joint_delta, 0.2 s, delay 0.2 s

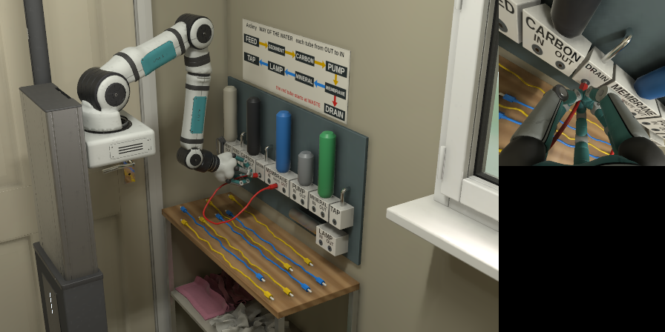R joints -12 64 126 10 -73 110, 578 67 1014, 89 1 -45, -12 -95 -27, 3, tips 0 -7 144, 6 0 142, 1 9 144, -8 10 147, -9 -8 146. Torso joints 945. Base. Camera -578 -1834 1956, 48 79 -38, 85 -52 -1

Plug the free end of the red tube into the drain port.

R503500502497497500534t500526479i468508469m481467464r526466460l537519461 B500500500
